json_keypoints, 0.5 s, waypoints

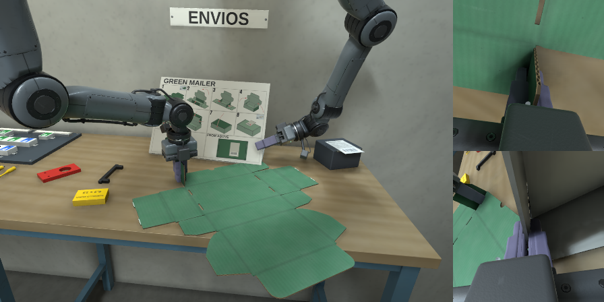R 337 -369 66, 30 87 -39, 75 -47 -46, 7. L 288 -71 18, 7 -2 -100, -8 100 -2, 6. Base. Camera -491 109 435, 85 -36 -38, -38 -92 3
{"right": {"points": [300.0, -472.7, 112.9, 326.4, -362.2, 72.0, 346.6, -374.9, 59.5]}, "left": {"points": [280.3, -69.3, 137.6, 287.3, -58.0, 17.6, 289.4, -84.4, 18.2]}, "base": [0.0, 0.0, 0.000]}

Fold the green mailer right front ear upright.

{"right": {"points": [297.6, -475.3, 110.9, 327.0, -366.8, 67.6, 342.1, -376.5, 58.2]}, "left": {"points": [284.4, -66.2, 131.5, 290.7, -55.6, 11.7, 292.3, -75.8, 11.7]}}
